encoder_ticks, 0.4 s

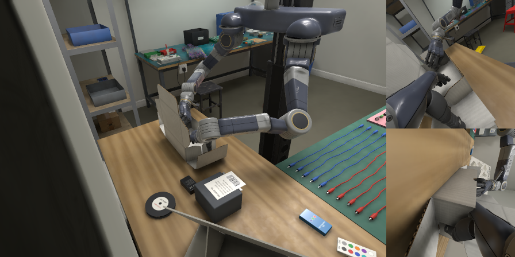R joints 69 45 -107 102 47 -27 -73, 513 -98 34, 81 0 -59, -2 100 -4, 0, tips 16 40 124, 21 52 126, 5 50 124, -12 48 121, -27 48 109. L joints 36 54 -65 65 92 -89 -74, 482 121 40, -15 -11 -98, 10 99 -13, 96, tips 15 12 123, 21 -106 124, 4 -106 126, -12 -107 122, -28 -103 103. Torso joints 541. Base. Camera 880 787 637, -39 -75 -54, -86 51 -7
2836,2556,834,3210,2580,1742,1212,0,16,40,124,21,52,126,5,50,124,-12,48,121,-27,48,109,2463,2658,1306,2789,3092,1033,1211,96,15,12,123,21,-106,124,4,-106,126,-12,-107,122,-28,-103,103,541,0,0,2048

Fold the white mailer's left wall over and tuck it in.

2845,2552,818,3202,2576,1767,1199,0,21,80,100,18,24,111,5,42,120,-11,44,119,-26,46,107,2480,2674,1297,2835,3095,1039,1253,96,15,12,123,21,-106,124,4,-106,126,-12,-107,122,-28,-105,102,542,0,0,2048
